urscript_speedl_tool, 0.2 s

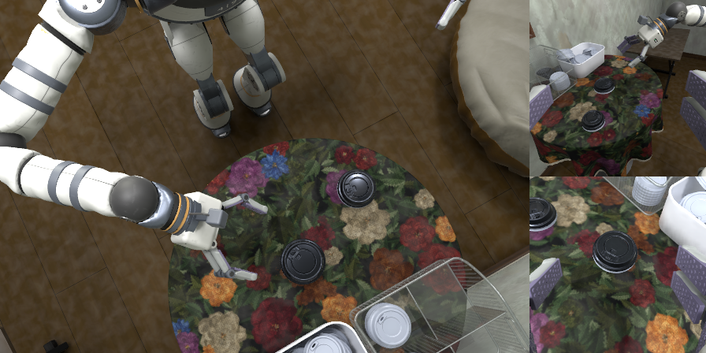R -26 826 46, 76 60 -24, -22 -12 -97, 107. L 199 650 389, -48 22 -85, -86 4 50, 120. Camera 1663, -1 98 19, 100 1 0

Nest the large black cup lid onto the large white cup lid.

halt
